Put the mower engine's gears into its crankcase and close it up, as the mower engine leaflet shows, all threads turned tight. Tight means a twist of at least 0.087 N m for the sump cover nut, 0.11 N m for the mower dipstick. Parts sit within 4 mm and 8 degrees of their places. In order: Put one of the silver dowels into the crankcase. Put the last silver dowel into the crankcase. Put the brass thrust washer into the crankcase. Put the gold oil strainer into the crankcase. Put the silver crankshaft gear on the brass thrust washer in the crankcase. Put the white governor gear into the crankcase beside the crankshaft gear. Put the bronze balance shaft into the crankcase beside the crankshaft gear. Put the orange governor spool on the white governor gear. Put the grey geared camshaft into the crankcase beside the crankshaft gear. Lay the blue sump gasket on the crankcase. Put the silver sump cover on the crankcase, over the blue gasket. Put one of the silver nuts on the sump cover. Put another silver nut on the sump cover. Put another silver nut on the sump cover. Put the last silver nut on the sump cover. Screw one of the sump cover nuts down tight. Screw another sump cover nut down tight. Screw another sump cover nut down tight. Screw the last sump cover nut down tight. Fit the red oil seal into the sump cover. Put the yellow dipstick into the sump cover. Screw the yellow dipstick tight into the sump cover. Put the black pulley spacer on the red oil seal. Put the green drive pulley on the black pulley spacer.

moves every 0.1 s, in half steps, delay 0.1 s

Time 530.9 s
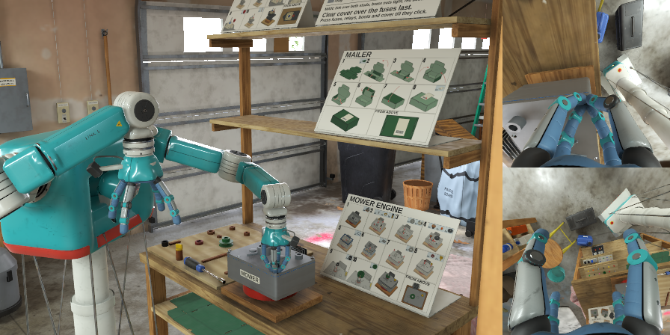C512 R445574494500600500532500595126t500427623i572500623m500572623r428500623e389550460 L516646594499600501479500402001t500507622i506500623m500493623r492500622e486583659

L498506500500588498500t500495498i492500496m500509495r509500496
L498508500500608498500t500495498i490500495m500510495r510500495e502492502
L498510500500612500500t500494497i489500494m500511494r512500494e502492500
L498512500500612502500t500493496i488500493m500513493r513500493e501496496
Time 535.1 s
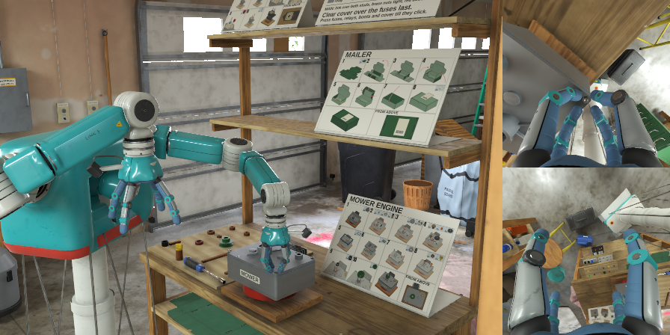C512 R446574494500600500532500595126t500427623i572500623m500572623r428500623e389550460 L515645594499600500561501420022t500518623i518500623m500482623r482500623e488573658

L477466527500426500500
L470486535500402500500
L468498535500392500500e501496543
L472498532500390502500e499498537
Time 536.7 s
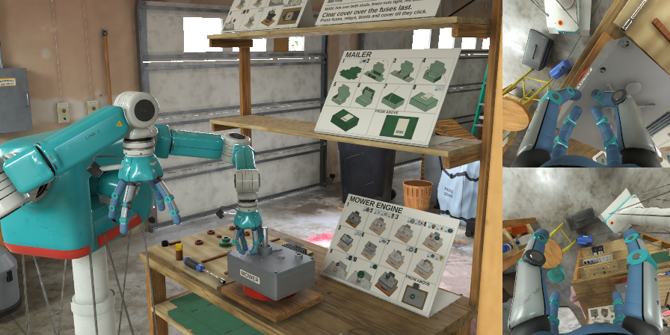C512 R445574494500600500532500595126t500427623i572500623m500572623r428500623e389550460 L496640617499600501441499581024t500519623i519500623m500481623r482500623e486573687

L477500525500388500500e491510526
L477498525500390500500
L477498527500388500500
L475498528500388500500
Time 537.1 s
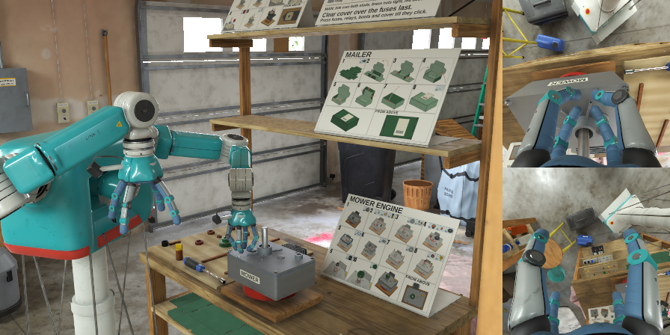C512 R445574494500600500532500595126t500427623i572500623m500572623r428500623e389550460 L491640622499600501401499511024t500519623i519500623m500481623r482500623e483575692

L475498530500390498500
L474500532500390498500
L471500537500388500500
L469504537500394500500e481506537
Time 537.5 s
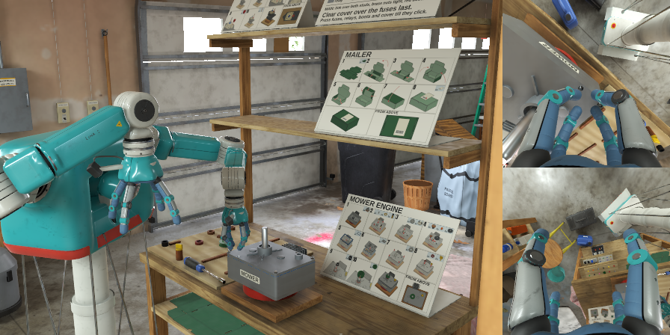C512 R445574494500600500532500595126t500427623i572500623m500572623r428500623e389550460 L485640629500600501426501433024t500519623i519500623m500481623r482500623e480578699

L473518530500422500500
L481530518500452500500
L489522508500476500500
L496506503
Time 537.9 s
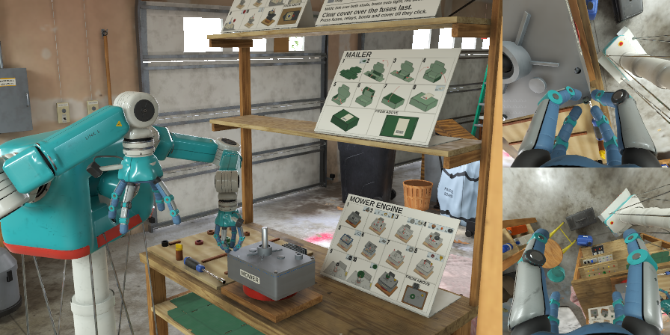C512 R445574494500600500532500595126t500427623i572500623m500572623r428500623e389550460 L480645635500600501468501405024t500519623i519500623m500481623r482500623e476581705

hold
hold
L500496500498500500500t500496500i496500500m500504500r504500500
L502496500t500495500i495500500r505500500
Lt500495500m500505500r505500500
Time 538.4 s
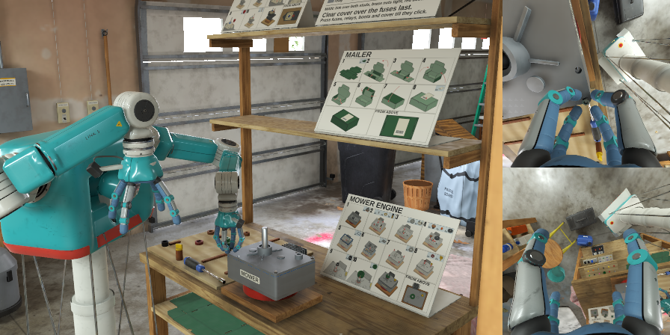C512 R445574494500600500532500595126t500427623i572500623m500572623r428500623e389550460 L481645635500600501470500405021t500517623i518500623m500483623r483500623e476581706

Lt500495500i495500500m500505500r506500500
Lt500495500i495500500m500505500r506500500
L498498498500508500500t500495500i495500500m500505500r506500500
L498498500500546500500t500495500i495500500m500505500r506500500
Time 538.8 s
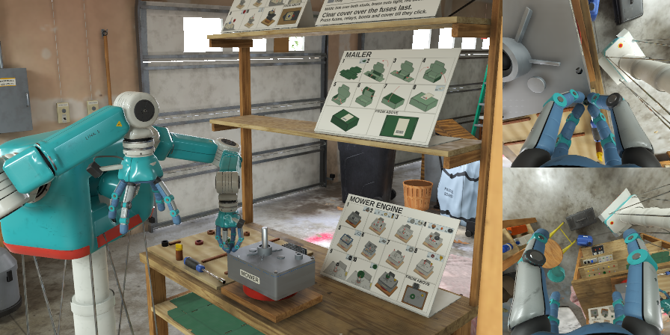C512 R445574494500600500532500595126t500427623i572500623m500572623r428500623e389550460 L481645634499600501469500405009t500511623i512500623m500488623r488500624e476581706

L500500500500588500500t500498500i494500500m500501500r501500499
L500504500500608500500i497500499m500502499r503500498
L500504500500610500500t500495497i493500496m500509496r510500495
L500504502500610500500t500490494i488500492m500515492r517500491e507480494
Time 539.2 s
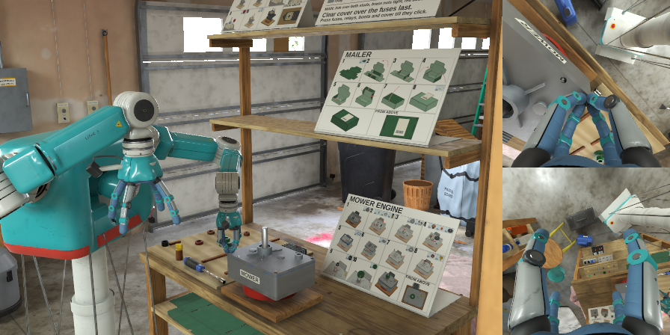C512 R445574494500600500532500595126t500427623i572500623m500572623r428500623e389550460 L481646634499600500418500443008t500510624i509500624m500488624r489500624e476579705

L500502502500610500500t500487492i485500490m500519489r521500488
L500500502500610498500
L500500502500610498500
L501502504500612500500i488500493m499517490
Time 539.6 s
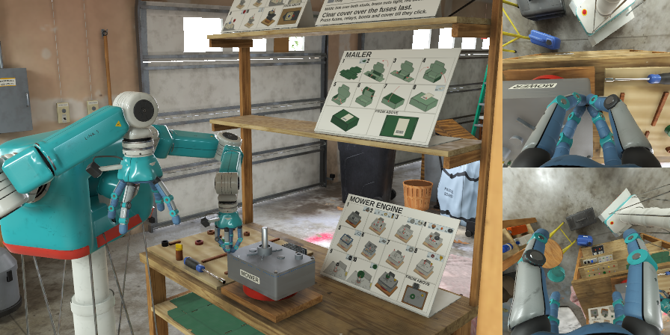C512 R445574494501600500532500595126t500427623i572500623m500572623r428500623e389550460 L481646634500600500402500522005t500509623i507500622m500490623r489500624e478576704

L502502502500612500500m499517490
L502502502500610500500
L502502502500610498500e505482495
L502502500500612498500m499517490
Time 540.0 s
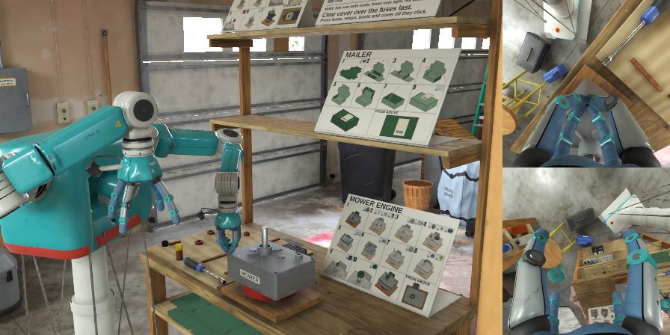C512 R445574494501600500532500595126t500427623i572500623m500572623r428500623e389550460 L480646634499600500451499587005t500509623i507500622m500490623r489500624e479573704

L504502499500612500500m498517490
L504502499500610500500m498516490
L502502498500610498500m498517490
L502502498500610498500m498517490
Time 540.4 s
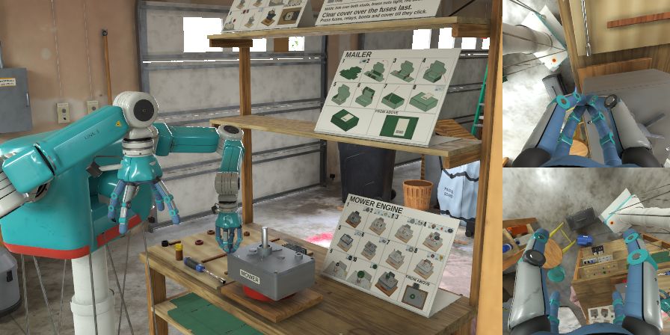C512 R445574494501600500532500595126t500427623i572500623m500572623r428500623e389550460 L481646635499600501532500595005t500509623i508500622m500490623r490500624e479569703

L502502498500610500500t499488493m498517489
L501502496500610500500t499488493m498517489e506484491
L499502496500610500500t499488493m498517489
L498502498500612500500t499488493i486500492m498517490
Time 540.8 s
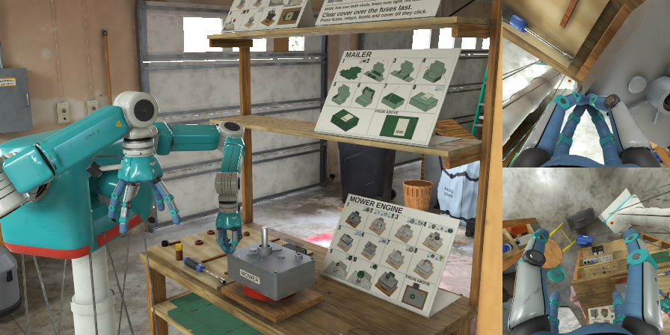C512 R445574494500600500532500595126t500427623i572500623m500572623r428500623e389550460 L481646635500600501591500541005t500509623i509500623m500490623r491500624e480566702

L498502498500612500500t499488493m498517490
L498502498500612500500t499488493i485500491m498517490r518500489
L498502498500612500500t499488493m498517490
L498502500500612500500t499488493m498517490
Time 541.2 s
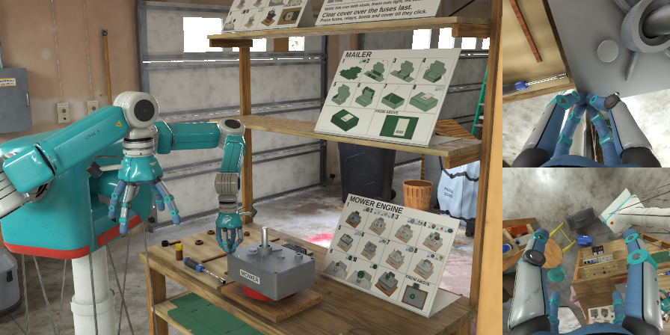C512 R445574494500600500532500595126t500427623i572500623m500572623r428500623e389550460 L481646634500600501591500459005t500509623i509500623m500490623r491500623e481563701

L498502500500610500500m498517489
Re500502500 L496502501500610500500m498518489e504484491
L496502501500602500500m498518489
L496502501500564502500m498518489
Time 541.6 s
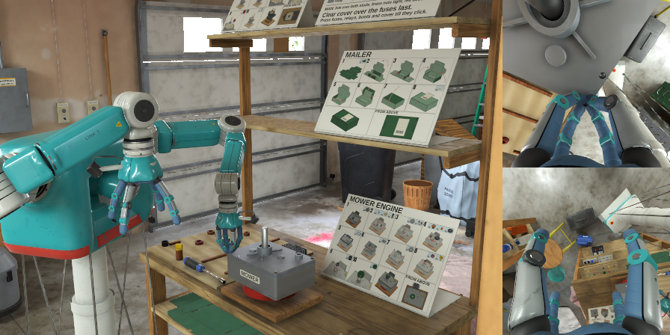C512 R445574494500600500532500595126t500427623i572500623m500572623r428500623e389550460 L481646634500600500531500405005t500508623i509500623m500489623r491500623e482560699

L498502502500522502500t499489494m498518490
L498502502500504500500m498518489
Lt499489494m498518489
Lt499492495i489500494m498514492r514500492
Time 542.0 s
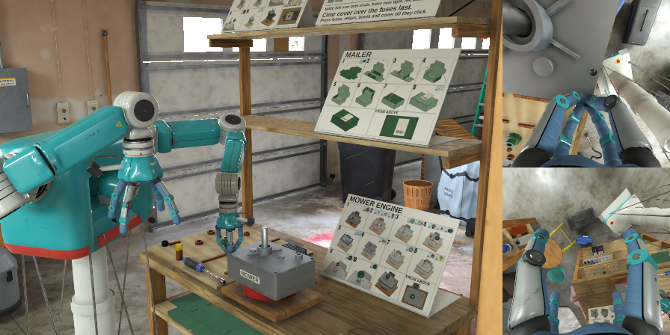C512 R445574494500600500532500595126t500427623i572500623m500572623r428500623e389550460 L481646634500600500512500401005t500508623i509500623m500489623r491500624e482559699

Lt500497499i496500499m499505498r505500498
Lt500501500i501500500m500499500r499500500
Lt500502500i502500500m500498500r498500500
Lt500503500i503500500m500497500r497500500
Lt500504500i504500500m500496500r495500500
Lt500506500i506500500m500493500r492500500
Lt500506500i506500500m500493500r492500500
Lt500506500i506500500m500493500r493500500
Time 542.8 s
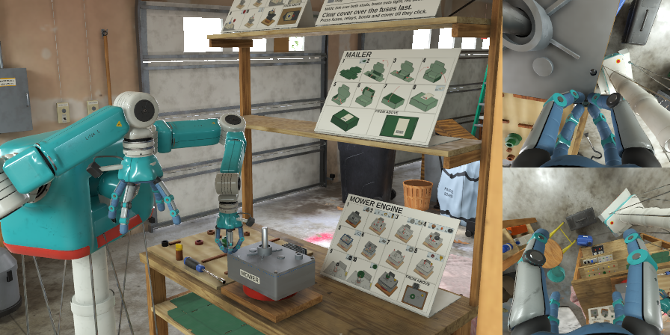C512 R445574494500600500532500595126t500427623i572500623m500572623r428500623e389550460 L481646634500600500512500401013t500513623i513500623m500486623r487500623e482559699

Li506500500m500497500r498500500
L498498500500492500500t500504501i505500501m500501500r501500500
L498492500500454500500t500501500i501500500
L498484500500412500500t500495498i492500497m500508497r507500497
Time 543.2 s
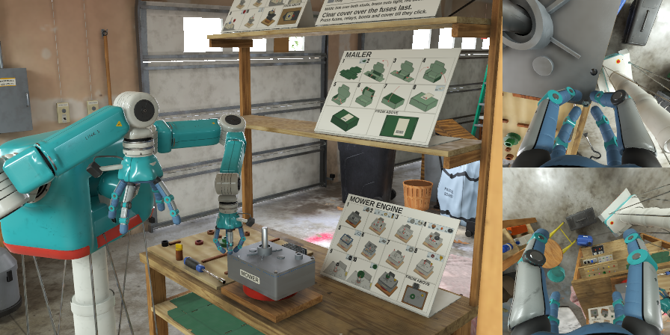C512 R445574494500600500532500595126t500427623i572500623m500572623r428500623e389550460 L481646634500600500515500401023t500517622i518500622m500480623r482500623e482559699

L498486500500392500500t500490496i485500494m500513494r513500494
L498494502500390500500t500489495i484500492m500514492r514500492
L500498500500390500500t500503502i503500502m500498502r498500502
L500498500500390500500i509500505m500492505r491500505e499508504
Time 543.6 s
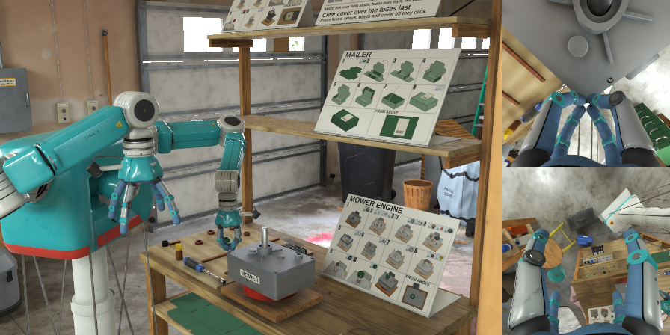C512 R445574494500600500532500595126t500427623i572500623m500572623r428500623e389550460 L481644634500600500578501437005t500510619i508500618m500491618r492500618e481561701

L498498500500390500500r491500505
L498496500500390500500
L498498500500390502500
L498498500500388500500
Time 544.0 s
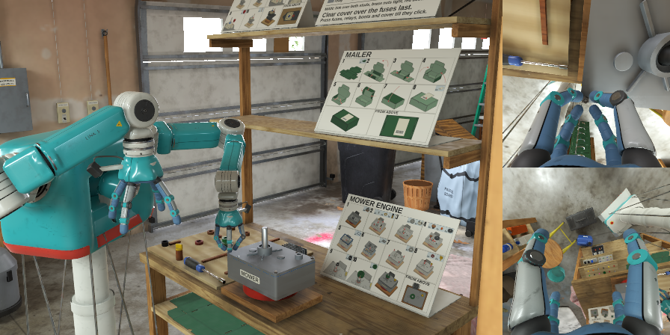C512 R445574494500600500532500595126t500427623i572500623m500572623r428500623e389550460 L481644634500600501599500515019t500516623i516500623m500484623r484500623e481563701

L498498500500388500500e498508502
L498498500500390500500
L498498500500390500500
L498498500500390500500
